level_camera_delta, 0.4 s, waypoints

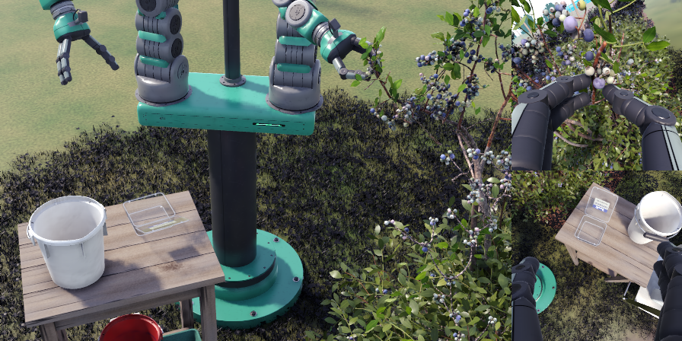R -416 786 1552, 40 77 -50, -65 -14 -75, 126, tips 0 -75 146, 12 74 147, -12 74 147. L 263 730 1436, 59 21 -78, -77 43 -47, 12, tips 0 15 145, 12 -14 146, -12 -15 146. Camera 1149, 0 58 82, 100 0 0

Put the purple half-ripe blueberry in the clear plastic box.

L499501499500500500492t500494500i500503500m500500500
